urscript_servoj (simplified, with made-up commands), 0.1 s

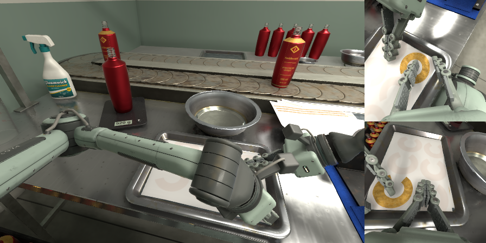R joints 39 54 -43 116 -85 62 -39, 490 -68 22, 11 76 -64, 99 -13 1, 0. L joints 67 22 -81 136 -137 86 59, 388 -94 25, 40 -43 -81, -74 -67 0, 40. Torso joints 250. Camera 152 21 387, 79 19 -58, 23 -97 0
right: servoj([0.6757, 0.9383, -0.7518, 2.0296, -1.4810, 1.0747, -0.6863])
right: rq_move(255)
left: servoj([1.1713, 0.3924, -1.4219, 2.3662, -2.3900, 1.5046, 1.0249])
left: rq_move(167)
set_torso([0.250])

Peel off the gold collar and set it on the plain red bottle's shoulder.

right: servoj([0.6774, 0.9349, -0.7584, 2.0240, -1.4843, 1.0835, -0.6834])
left: servoj([1.1658, 0.4073, -1.4259, 2.3531, -2.3817, 1.4909, 1.0086])
left: rq_move(188)
set_torso([0.249])
